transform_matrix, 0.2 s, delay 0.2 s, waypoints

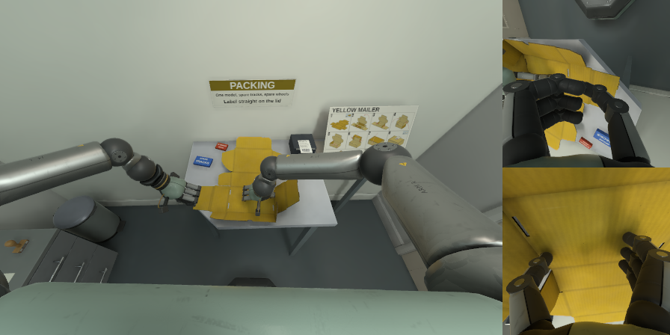R 526 -20 824, 34 5 -94, 2 100 6, 102, tips 0 -61 145, 23 59 147, 0 59 147, -23 59 147. L 439 235 925, -1 -43 -90, 5 90 -43, 0, tips 0 0 144, 23 -10 109, 0 -13 111, -23 -11 110. Base. Head 1 53. Camera 124 3 1564, 61 1 -80, 2 -100 0
right matrix: -0.940 0.019 0.340 0.526 0.040 0.998 0.053 -0.020 -0.338 0.063 -0.939 0.824; gripper: 0.102; thumb: 0.000 -0.061 0.145; index: 0.023 0.059 0.147; middle: 0.000 0.059 0.147; ring: -0.023 0.059 0.147
left matrix: -0.999 0.052 -0.008 0.439 0.050 0.902 -0.429 0.235 -0.015 -0.429 -0.903 0.925; gripper: 0.000; thumb: 0.000 0.000 0.144; index: 0.023 -0.010 0.109; middle: 0.000 -0.013 0.111; ring: -0.023 -0.011 0.110
base: 0.000 0.000 0.000
head: 0.021 0.920

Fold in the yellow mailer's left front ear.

right matrix: -0.943 0.011 0.332 0.524 0.033 0.998 0.062 -0.021 -0.330 0.070 -0.941 0.810; gripper: 0.099; thumb: 0.000 -0.057 0.145; index: 0.023 0.061 0.147
left matrix: -1.000 0.021 -0.015 0.419 0.025 0.813 -0.581 0.215 0.000 -0.582 -0.813 0.865; thumb: 0.000 0.002 0.144; index: 0.023 -0.011 0.109; middle: 0.000 -0.012 0.109; ring: -0.023 -0.011 0.108
